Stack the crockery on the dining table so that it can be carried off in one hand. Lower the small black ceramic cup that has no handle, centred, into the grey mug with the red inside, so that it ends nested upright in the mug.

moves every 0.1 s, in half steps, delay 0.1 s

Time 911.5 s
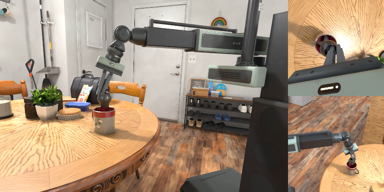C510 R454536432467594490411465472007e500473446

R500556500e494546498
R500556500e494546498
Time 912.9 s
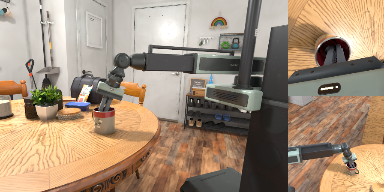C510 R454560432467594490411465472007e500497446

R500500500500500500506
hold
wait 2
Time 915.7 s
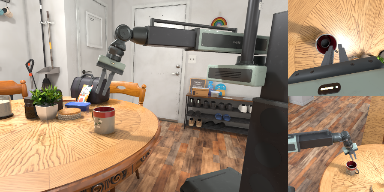C510 R454531432467594490411465472017e501468446

hold
hold
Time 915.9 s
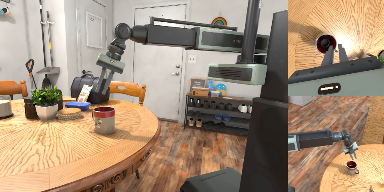C510 R454532432467594490411465472017e501469446

hold
R500500500500500500540
R500500500500500500540
R500498500500500500540
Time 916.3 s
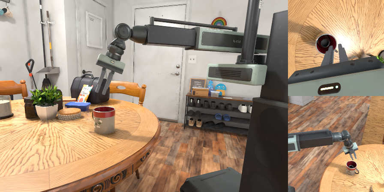C510 R454532432467594490411465472017e501469446

R500498500500500500540
R500500500500500500540
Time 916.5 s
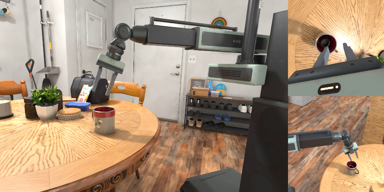C510 R454531432467594490411465472057e501468446

R500500500500500500540
R500500500500500500540
R499500502500500500540
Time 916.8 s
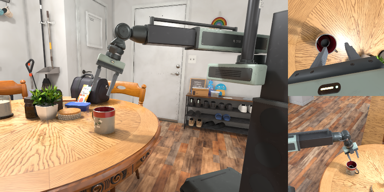C510 R454531432467594490411465472058e500468446

R499500502500500500538
hold
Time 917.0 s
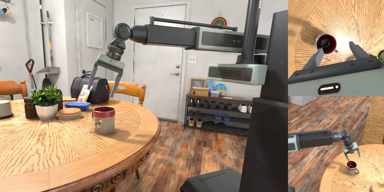C510 R454531432467594490411465472097e500468446

hold
hold
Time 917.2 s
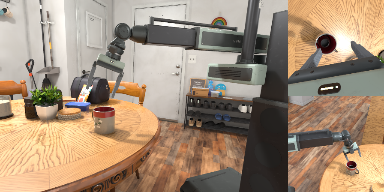C510 R454531432467594490411465472097e500468446

hold
hold
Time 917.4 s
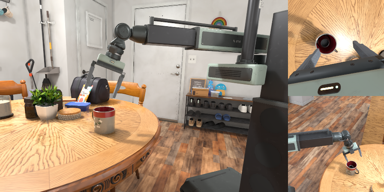C510 R454531432467594490411465472110e500468446

hold
hold
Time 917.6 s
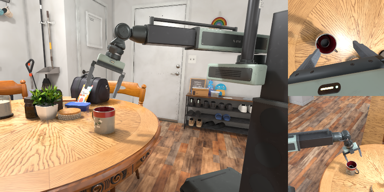C510 R454531432467594490411465472110e500468446

hold
hold
